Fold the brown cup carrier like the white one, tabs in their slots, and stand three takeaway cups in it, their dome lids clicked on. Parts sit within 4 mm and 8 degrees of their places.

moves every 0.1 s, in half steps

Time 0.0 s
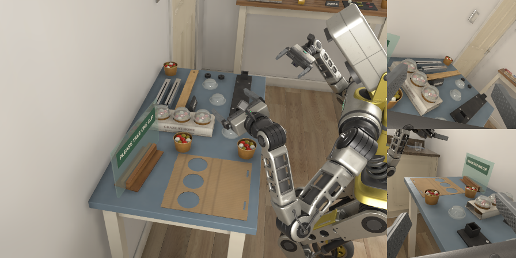C537 R598676592434507425429461558110e682723615 L527653489456507590583464543110e575714421

hold
R500494500 L500494500
R500482500e500482500 L500482500e500482500
R500466500e500464500 L500466500e500466500
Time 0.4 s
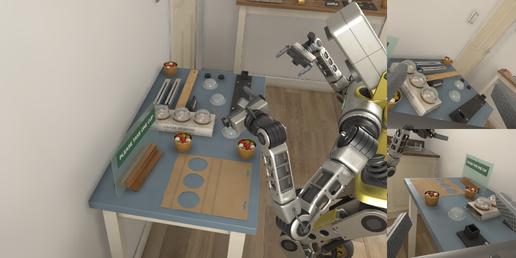C537 R598672592435507425429461558110e681722616 L527650489456507590583464543110e574713421

R500454500e498456502 L500454500e498454498
R500452500e499454504 L500450500e495452497
R500454500e500456502 L500454500e498456498
R500458500e500460500 L500460500e500460500
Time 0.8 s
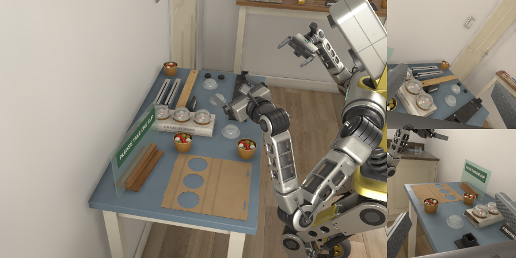C537 R598663592435507425429462558110e681712616 L527640489456507590583464543110e574702420

R500468500e501466496 L500468500e505468503
R500484500e503478492 L500484500e509482505
hold
R500500500 L500500500
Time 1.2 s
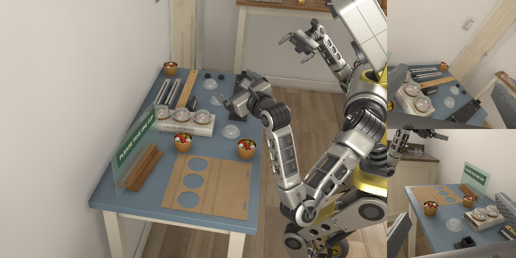C537 R599659592435507425429461558110e682706615 L527636489456507590583464543110e575698421

hold
hold
hold
hold
R496500501502502502500
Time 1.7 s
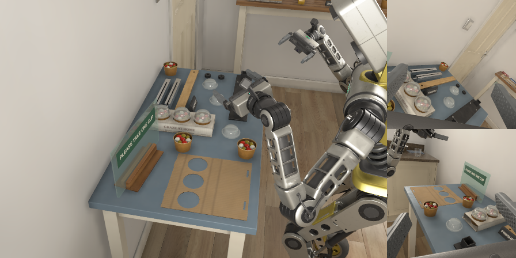C537 R598659592434507425429461559110e682707615 L527636489456507590583464543110e575698421

R488502504507504503500
R483504507511506506500
R477504509515510508500
R471504510518512510500
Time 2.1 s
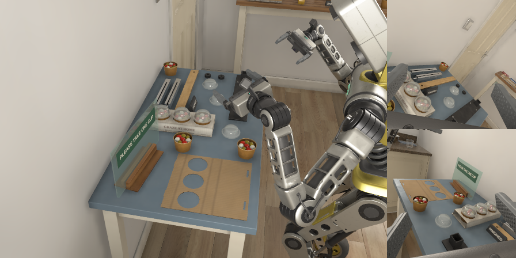C537 R594660594430511430434452559110e680706616 L527636489456507590583464543110e575698421

R466504513522514513500
R460504518529518516500
R458504520533518517500
R455500525537520521500e494486513
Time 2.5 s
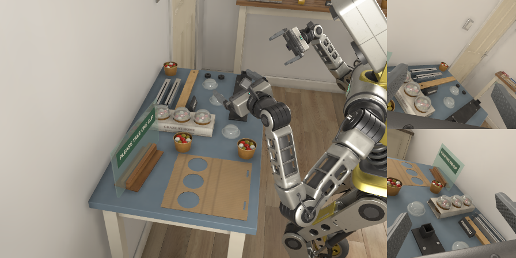C537 R585661598420515442449432553110e678704618 L527636489456507590583464543110e575698421

R454496529544522522500
R454492531550522525500
R452486533555522528500
R453480535559522530500
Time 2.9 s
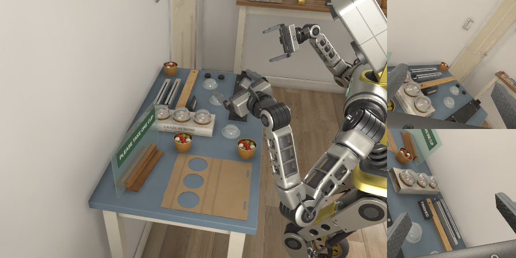C537 R575658605408517463472408527110e676701621 L527636489456507590583464543110e575698421

R457472535565524531500e490478516
R461462534571524532500e492476517
R466452531576522533500e490478516
R472444526580522535500e488478516
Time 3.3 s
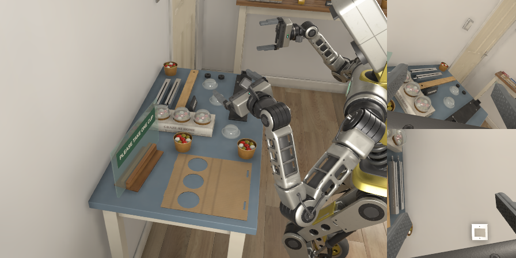C537 R566649612401506487497403475110e673696624 L527636489456507590583464543110e575698421

R477436520586524538500e490478516
R483428509591524539500e490476514
R491420495593522539500e490474514
R497418480593520539500e488474514
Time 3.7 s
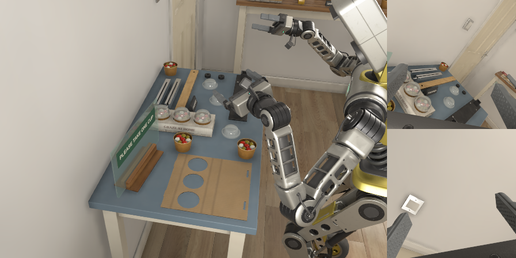C537 R563633612402480499512444418110e670691628 L527636489456507590583464543110e575698421

R503420465593518541500e492472515
R509424450595516543500e494468515
R515434433595512545500e496468513
R518450417595508543500e496468513
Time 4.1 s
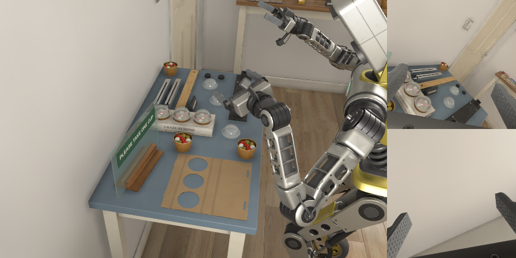C537 R565617600413454484509517402110e669684631 L527636489456507590583464543110e575698421

R521472406595504541500e498468512
R522496400595500539500
R522522400596496533500
R519550406595492529500e503462510
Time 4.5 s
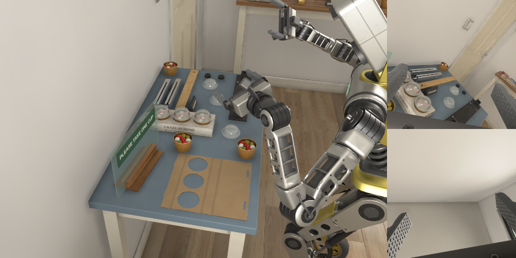C537 R570618578426456449495579439110e669676634 L527636489456507590583464543110e575698421

R516574419594490523500e505470507
R513596435593490517500e507470507
R512612456593490513500e509468507
R511624478590490507500e511472504
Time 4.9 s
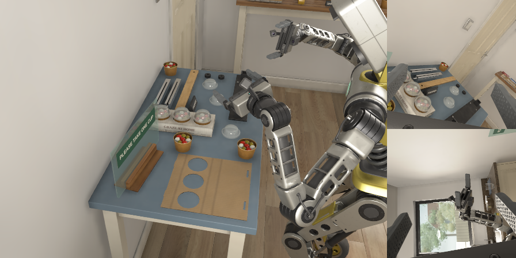C537 R573641565435494424486599504110e670669635 L527636489456507590583464543110e575698421

R510628503587490503500e513474504
R510628525583492500500e512478502
R510622543580494494500e510478503
R513614559575494491500e510478503
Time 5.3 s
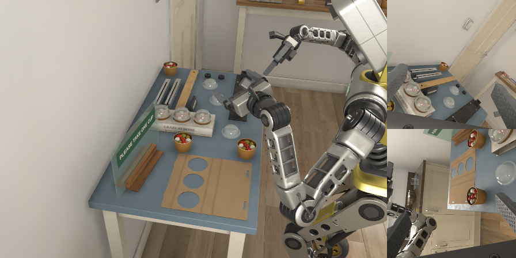C537 R575668572440541432485578561110e673664636 L527636489456507590583464543110e575698421

R517602572569496490500e512480500
R518590580565498487500e510484501
R520578582560500485500e508484501
R522566584555500486500e508488499
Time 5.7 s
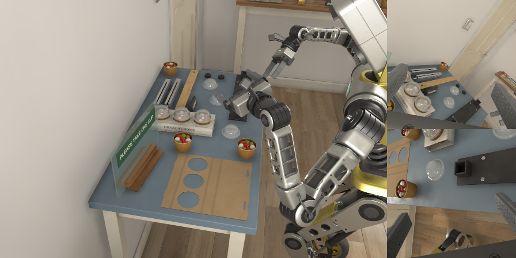C537 R579687590446574459490542590110e675660636 L527636489456507590583464543110e575698421

R524552581549500487500e508490499
R523542577542502486500e510490501
R522532570536504487500
R521524560531504487500
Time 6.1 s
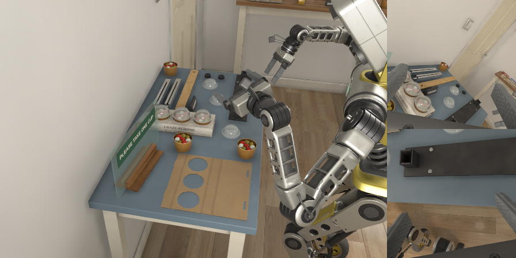C537 R584696606454588485494514599110e677659636 L527636489456507590583464543110e575698421

R519518550525502490500
R516512540519502491500
R513508531513502494500
R507504519510502497500
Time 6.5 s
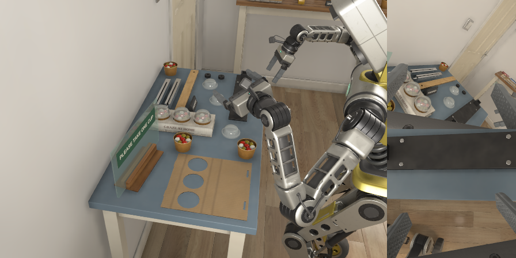C537 R588698614459591497496501600110e679658635 L527636489456507590583464543110e575698421

hold
R500500500
hold
hold
R500500500500500500482 L509498521496508503460
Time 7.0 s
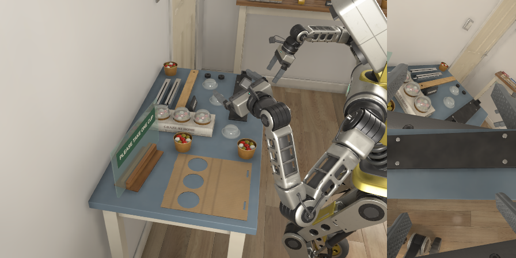C537 R588698615459591499496500600110e679658635 L528636489457507590583464543110e575698421

L516496542493518507460
L523494559491526509460
L528494569490530512487
L529496573490532512500
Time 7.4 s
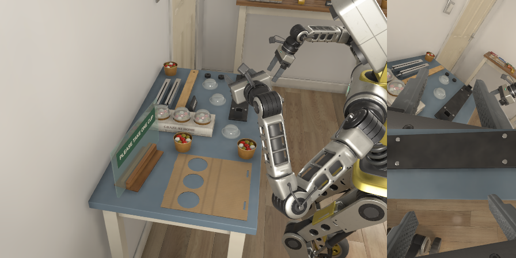C537 R588698615459591499496500600092e679658635 L533635503475512596593474527058e569693424

L531500572490532512500e462480544
L530504568490532512500e463484552
L528508565490532512500
L524520557490532512500
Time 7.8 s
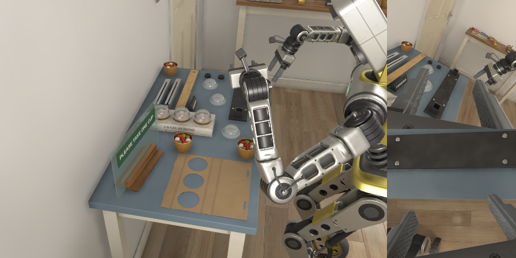C537 R588698615459591499496500600092e679658635 L539636516495517598598482508058e561689434

L521532545490532512500
L519546532490532512500
L515560522487532510500
L512570516487532510500
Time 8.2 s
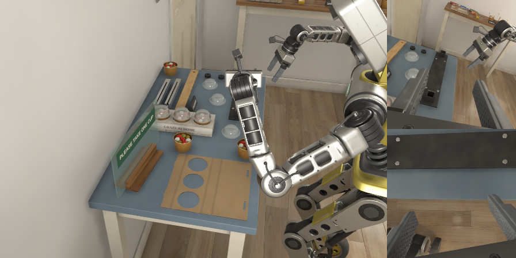C537 R588698615459591499496500600092e679658635 L543647525520528594598491482058e559690441

L510574513490532512500
L509576509490532512500
L511578508488532512500
L511578508488532512500
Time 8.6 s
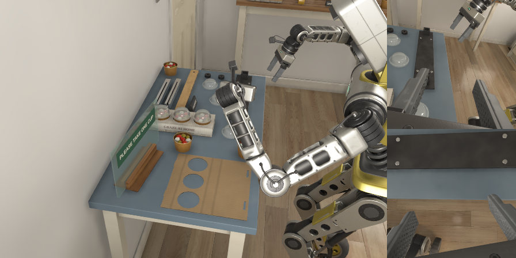C537 R588698615459591499496500600092e679658635 L546664527539538584591497458058e560694444

L509576509490532512500
L507576507490532512500e500510526
L509576507488532512500e498506527
L509576507488532512500e494492511
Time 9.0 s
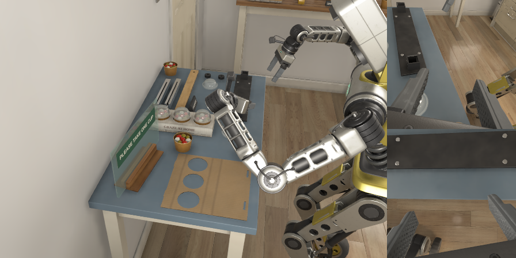C537 R588698615459591499496500600092e679658635 L548681529555548568578500437058e560696449

L507576507488532512500e488478500
L507576505488530512500e486476500
L505574505490530512500e487478508
L505564503492526511500e488484516
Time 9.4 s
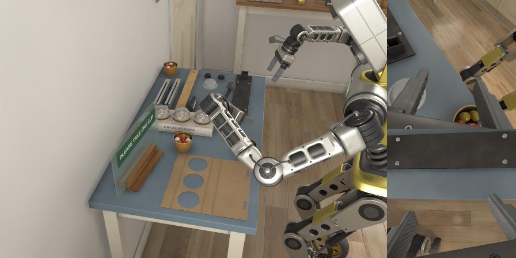C537 R588698615459591499496500600092e679658635 L549698530564558550561500421058e557691450

L503548504493520509500e492488513
L502526502495510505500
hold
hold
hold
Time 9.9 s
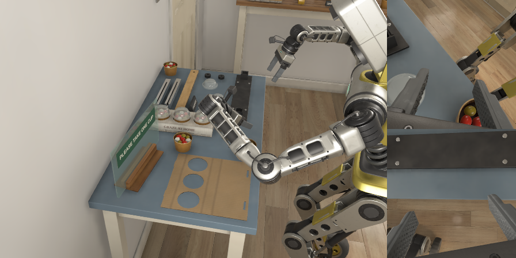C537 R588698615459591499496500600092e679658635 L549702530566562544556500417058e556690452

hold
Le495486491
Le489470481
Le487464480
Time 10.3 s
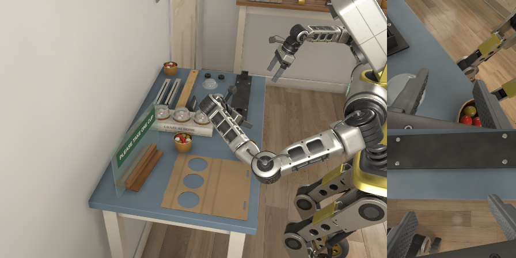C537 R588698615459591499496500600092e679658635 L549702530565562544556500417058e555687450

Le487462482
Le488460484
Le490462485
Le492466487
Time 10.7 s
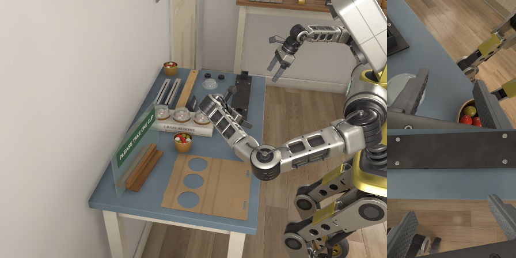C537 R588698615459591499496500600092e679658635 L549702530565562544556500417058e553678446

hold
hold
hold
B500500504
B500500513
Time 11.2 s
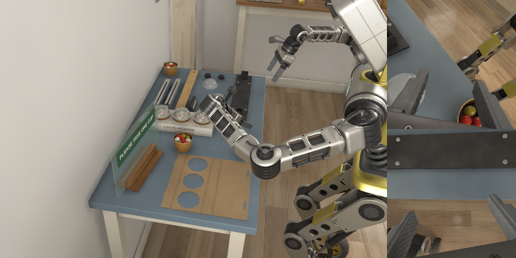C537 R587698614459591498496500600092e678658636 L549702530565562544556500417058e552676445

B500500527
R498500498 B500500540
B501500551
L500500498 B501500560
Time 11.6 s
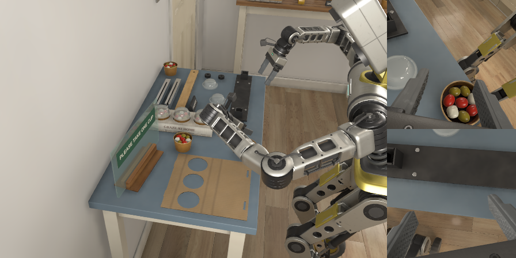C537 R575698606460591494484500599092e663658637 L547702517560562551565500424058e560676434

B501500567
R500500498 L500500498 B500500571
B500500574
B501500574
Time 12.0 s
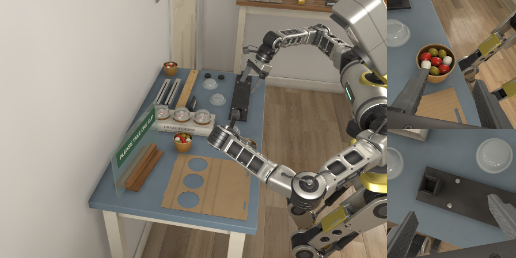C537 R555698586462591485464500593092e634658635 L547702493547562563580500440058e577676415

B501500571
B501500565
B501500557
B500500548
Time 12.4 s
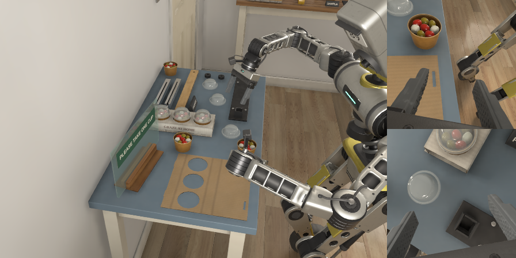C537 R541698564466591478446500584092e608658628 L551702471534562571590500457058e597676400

B500500537
L500500502 B500500524
R500500502 B501500511
R501500504 B506500506
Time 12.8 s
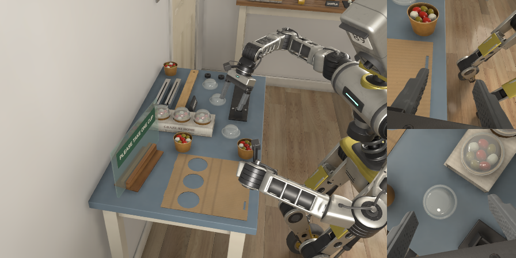C537 R537698554468591475439500579092e598658624 L554702463528562574594500465058e606676396

B519500512
B534501523
B547502531
R497502496 B554502536
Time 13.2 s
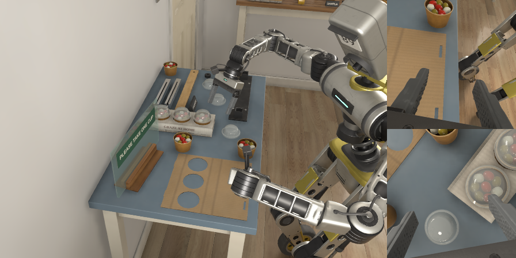C537 R525698547469591474435500576092e579658617 L547702456524562575595500469058e600676390

B556502538
B553501537
B544501531
B532501522
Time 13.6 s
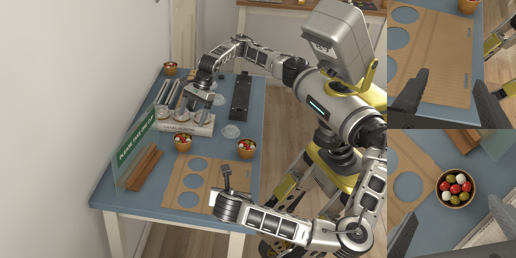C537 R495699523473591470426500568092e544658603 L528703437515562577598500481058e590676379

B517501512
R503498504
L503498504
hold
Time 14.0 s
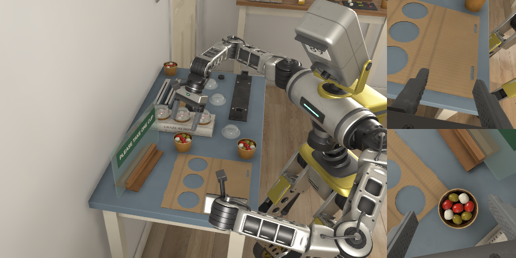C537 R491698519473591470425500566092e538658599 L526702433513562578599500483058e589676377

hold
hold
hold
R498514500500500500494
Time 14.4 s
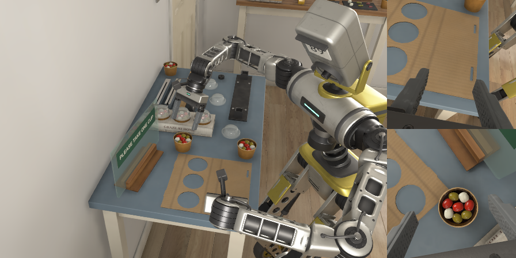C537 R491698519473591470425500566092e539658600 L526702433513562578599500483058e589676377

R496532501
R494552501
R494564501
R494562501
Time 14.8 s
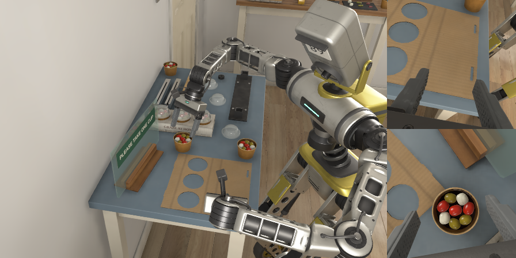C537 R490709520473591470425500566086e539661600 L526702433513562578599500483058e589676377

R496552501
R500540500
R500530500
R500518500
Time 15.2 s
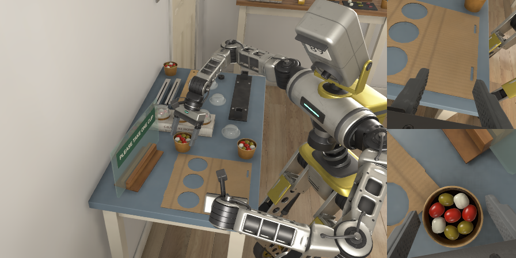C537 R489718520473591470425500566086e539663599 L525702433513562578599500483058e589676377

R500506500
hold
hold
hold
R500500500500500500497
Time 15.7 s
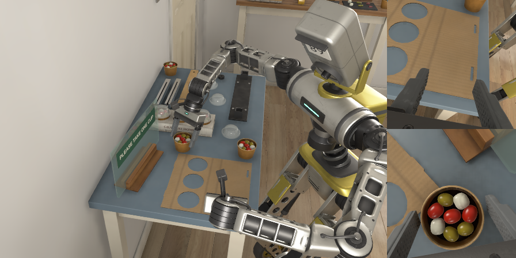C537 R489719520473591470425500566086e539663599 L525702433513562578599500483058e589676377

R500500500500500500496
R500500500500500500497
hold
R500500500500500500497
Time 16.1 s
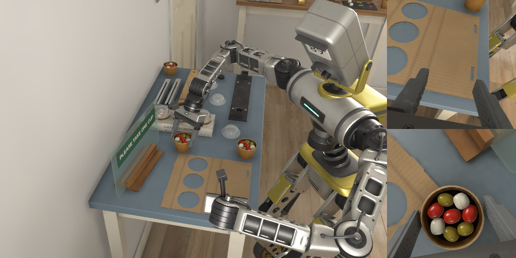C537 R489719520473591469425500566077e539663599 L525702433513562578599500483058e589676377

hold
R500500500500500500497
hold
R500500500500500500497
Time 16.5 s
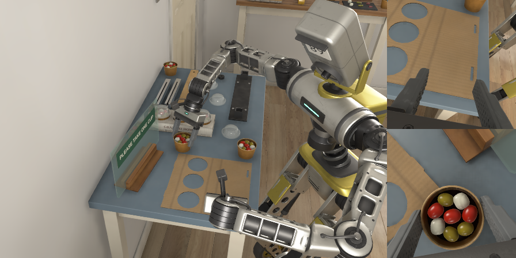C537 R489719520473591469425500566072e539663599 L525702433513562578599500483058e589676377

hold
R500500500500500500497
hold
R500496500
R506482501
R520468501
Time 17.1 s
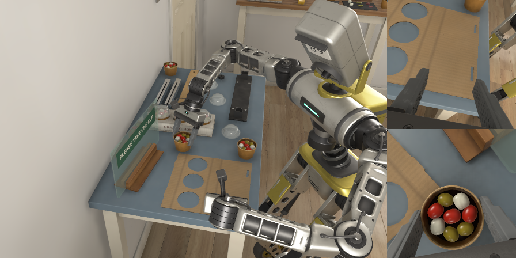C537 R490718520473591470425500566071e539662600 L525702433513562578599500483058e589676377

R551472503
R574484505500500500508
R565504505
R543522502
